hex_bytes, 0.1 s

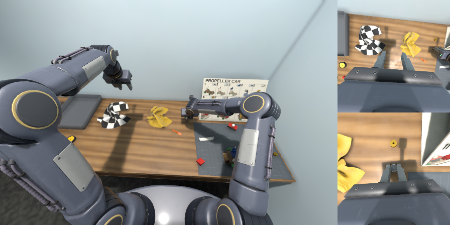R 134 683 571, -1 91 42, 100 0 1, 18. L -225 397 528, 2 91 41, 100 0 -5, 43. Base. Camera 728, 0 75 67, 100 0 0

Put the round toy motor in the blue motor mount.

800800800800800800FFF8008008008008008009AE800800800
